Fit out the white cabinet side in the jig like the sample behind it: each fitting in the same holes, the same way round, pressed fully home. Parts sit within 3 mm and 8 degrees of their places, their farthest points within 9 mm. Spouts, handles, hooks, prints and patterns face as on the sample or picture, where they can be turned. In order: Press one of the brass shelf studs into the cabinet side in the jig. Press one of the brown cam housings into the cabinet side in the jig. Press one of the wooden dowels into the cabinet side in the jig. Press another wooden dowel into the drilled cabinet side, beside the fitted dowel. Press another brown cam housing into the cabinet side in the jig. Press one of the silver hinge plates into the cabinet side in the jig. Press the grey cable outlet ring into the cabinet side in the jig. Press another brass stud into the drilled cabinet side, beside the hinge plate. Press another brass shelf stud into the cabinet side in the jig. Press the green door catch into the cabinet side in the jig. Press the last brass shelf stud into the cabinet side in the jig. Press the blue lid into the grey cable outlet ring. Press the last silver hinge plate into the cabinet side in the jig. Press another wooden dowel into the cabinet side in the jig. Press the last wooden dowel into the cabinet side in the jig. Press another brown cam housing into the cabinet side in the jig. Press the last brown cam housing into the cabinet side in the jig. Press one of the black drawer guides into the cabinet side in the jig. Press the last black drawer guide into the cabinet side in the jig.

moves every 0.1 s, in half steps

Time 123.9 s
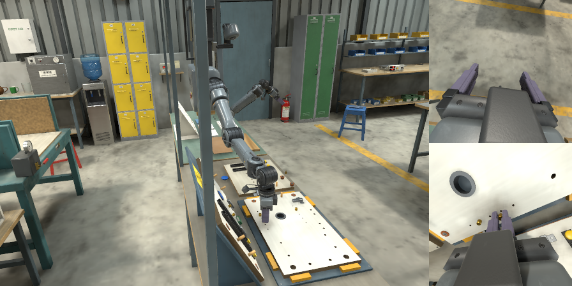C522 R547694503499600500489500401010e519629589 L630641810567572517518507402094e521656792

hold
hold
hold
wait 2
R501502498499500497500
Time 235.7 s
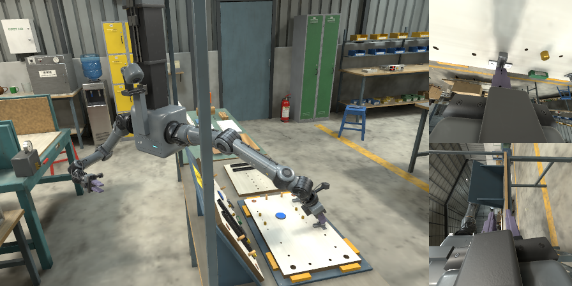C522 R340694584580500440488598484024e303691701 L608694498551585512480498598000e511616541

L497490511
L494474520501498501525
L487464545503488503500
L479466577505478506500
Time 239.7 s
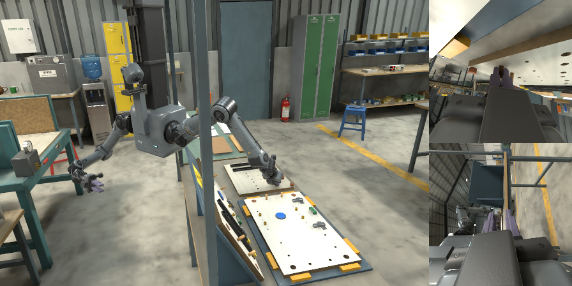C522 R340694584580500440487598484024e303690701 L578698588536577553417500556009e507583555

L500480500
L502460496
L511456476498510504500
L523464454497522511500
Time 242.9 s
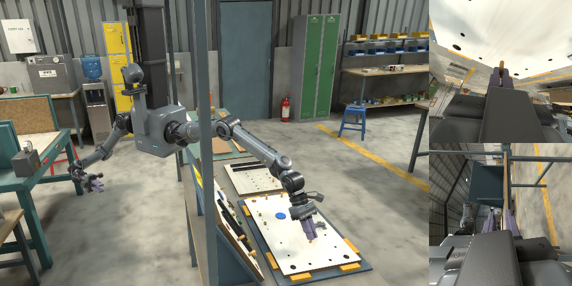C522 R340694584580500440487598484024e303691701 L584686461527583451584505554009e511601546

L468506410489532485500
L467510415491530487500
L478518441492522491500
L490526469495512494500
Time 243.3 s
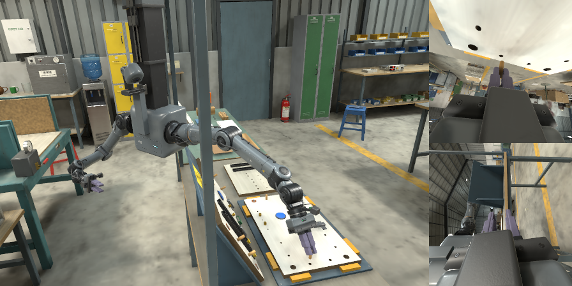C522 R340694584580500440487598484024e303691701 L578688446523578441593500537009e511612543

L496518490
L499506499
hold
hold
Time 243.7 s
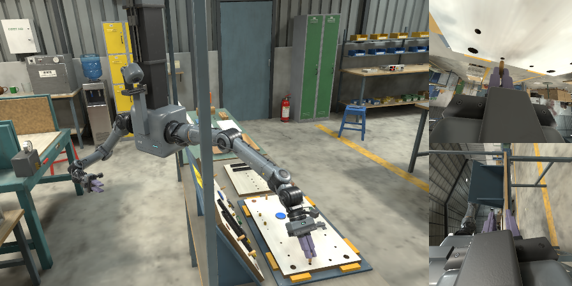C522 R340694584580500440487598484024e303691701 L578690445523577440593500536009e512615542

hold
hold
L501502499
L503504494500500503500
L503506497
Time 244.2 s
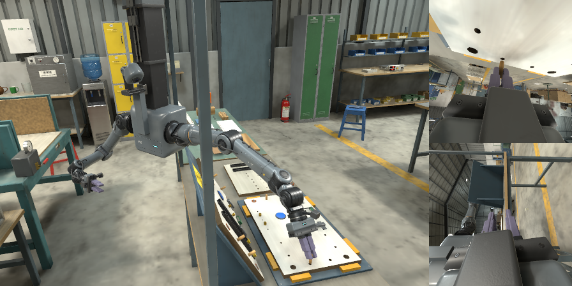C522 R340694584580500440487598484024e303691701 L578691444522577440593501536009e512617542

L501508501
L500508500
L500510500
L499512501
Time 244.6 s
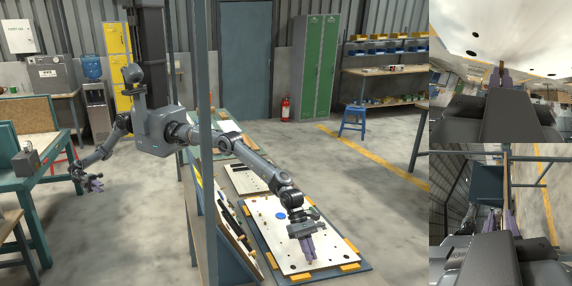C522 R340694584580500440487598484024e303691701 L578693444522577440593501536009e513618542

L500516503
L500524506504500502500
L500536508
L500546511504498502500
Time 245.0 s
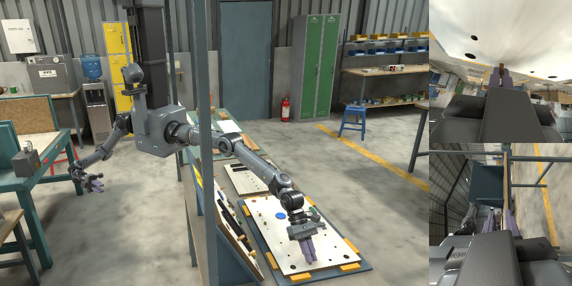C522 R340694584580500440488598484024e303690701 L578694444522577441594500535009e513620542

L499544517
L499548520506498503500
L498546521
hold
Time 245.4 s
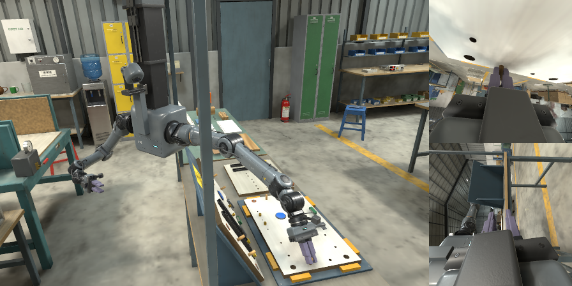C522 R341694584580500440488598484024e303690701 L578696444522577440594501535008e513621542

hold
hold
L497532520504498502500
L497522517503498500500
L497510511503500500500
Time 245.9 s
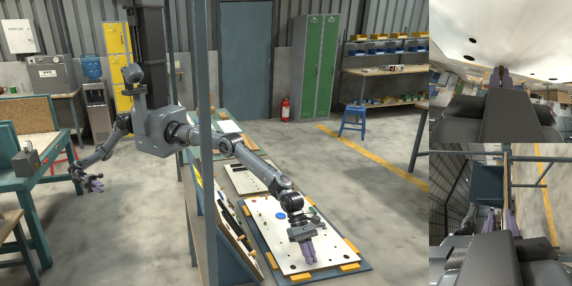C522 R340694584580500440488598484024e303691701 L578696444523577440593501536008e513620542

L497502508500500500500
L498500507
hold
hold
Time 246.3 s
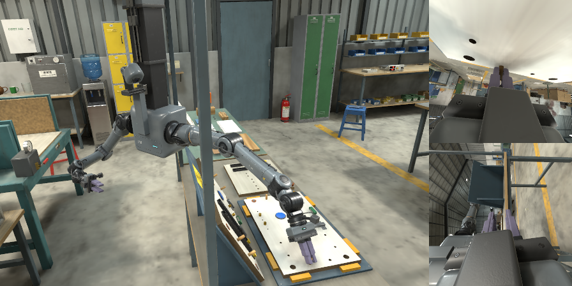C522 R340694584580500440487598484024e303691701 L578696444523576439593501536008e513620543

L498500504503500500511
hold
hold
hold
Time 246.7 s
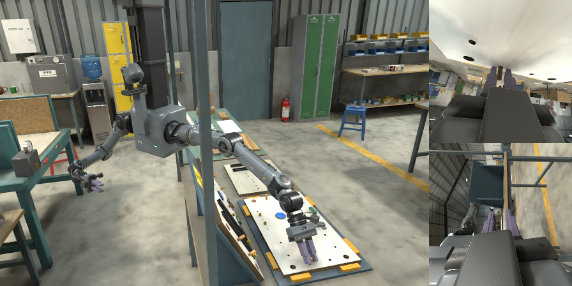C522 R340694585580500440487598484024e303691701 L578696444523576440593500536019e513620543

L500498500
hold
hold
hold
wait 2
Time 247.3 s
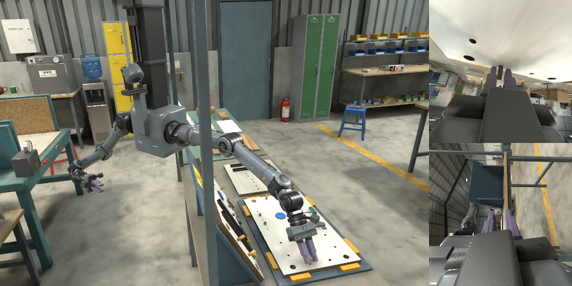C522 R340694584580500440487598484024e303691701 L578695444523577440593500536019e513620542

L500484500
L500466500
L500460494
L502468490501500501500
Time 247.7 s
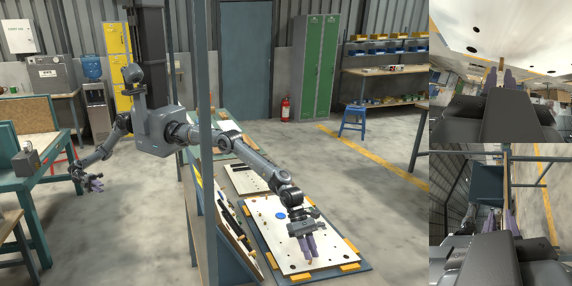C522 R340694584580500440488598484024e303691701 L578690444523577440593500536019e512616543

L502482493
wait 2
L500500500500500500481
L500500500
hold
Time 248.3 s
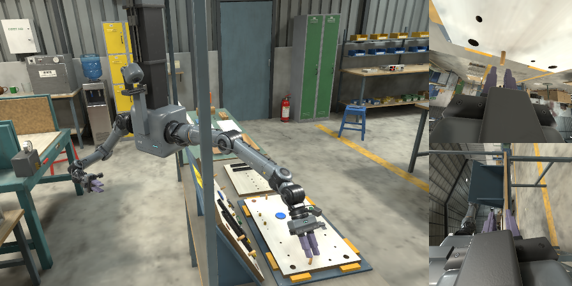C522 R340694584580500440487598484024e303691701 L578687443522577440593501536019e512617542

hold
hold
hold
hold
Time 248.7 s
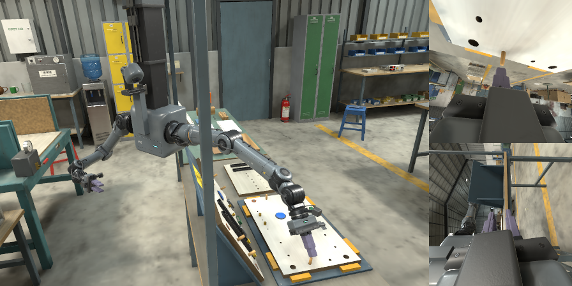C522 R340694584580500440487598484024e303691701 L578687443522577440593501536000e512617542

L500506500
L500510500
L500514503
L498514504
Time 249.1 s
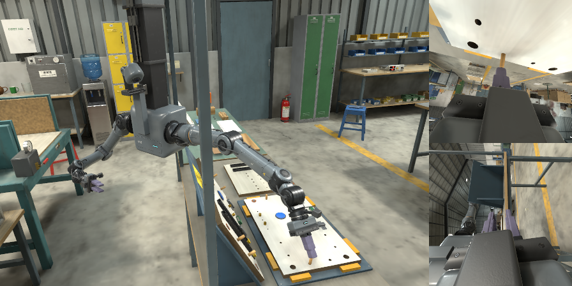C522 R340694584580500440487598484024e303691701 L578689443522577440593501536000e512617542

L498514507503500500500
L498516510
hold
hold
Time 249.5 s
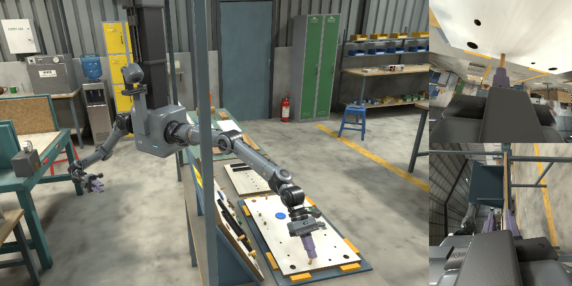C522 R340694584580500440488598484024e303691701 L578689443523577440593500536000e512617542

L497522514503500503500
L497530520506500503500
L496540523
L495546524507498504500
